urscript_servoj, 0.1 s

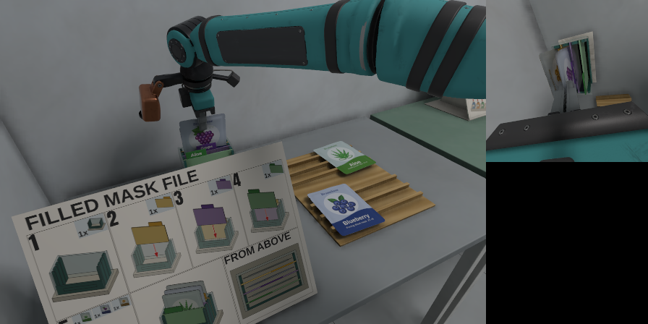R joints -42 14 83 -9 70 -59, 671 502 191, 27 4 -96, -94 -22 -27, 2. Camera -15 463 527, 82 -8 -56, -13 -99 -5
servoj([-0.7317, 0.2394, 1.4438, -0.1641, 1.2273, -1.0255])
rq_move(250)

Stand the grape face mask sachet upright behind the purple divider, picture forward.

servoj([-0.6962, 0.3208, 1.3467, -0.0522, 1.4031, -1.1015])
rq_move(242)
